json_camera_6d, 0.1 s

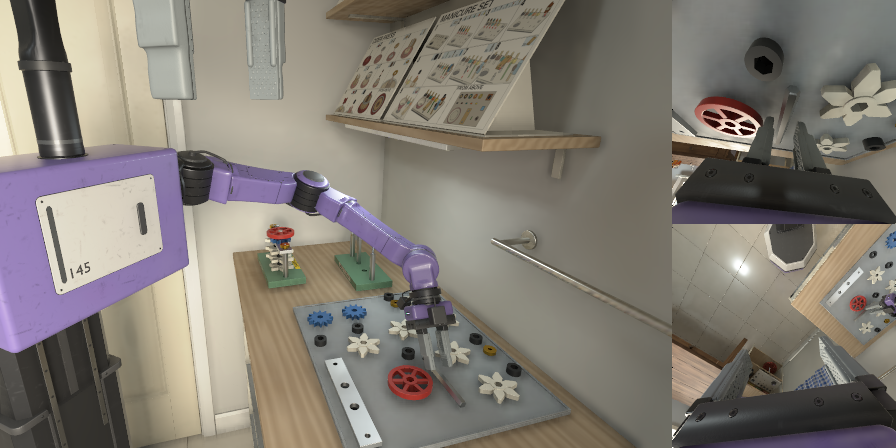R -79 -103 288, -1 95 30, 39 -28 88, 94. L 216 292 839, 14 96 -23, 96 -7 27, 29. Base. Camera 572, 1 -95 -30
{"right": {"position": [-0.079, -0.103, 0.288], "rotation": [-0.919, -0.129, 0.372, 0.393, -0.276, 0.877], "gripper": 0.094}, "left": {"position": [0.216, 0.292, 0.839], "rotation": [-0.247, 0.255, 0.935, 0.959, -0.073, 0.274], "gripper": 0.029}, "base": [0.000, 0.000, 0.000]}

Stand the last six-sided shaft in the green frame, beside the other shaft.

{"right": {"position": [-0.079, -0.103, 0.288], "rotation": [-0.920, -0.129, 0.371, 0.393, -0.276, 0.877], "gripper": 0.094}, "left": {"position": [0.216, 0.304, 0.843], "rotation": [-0.246, 0.256, 0.935, 0.959, -0.075, 0.273], "gripper": 0.029}, "base": [0.000, 0.000, 0.000]}
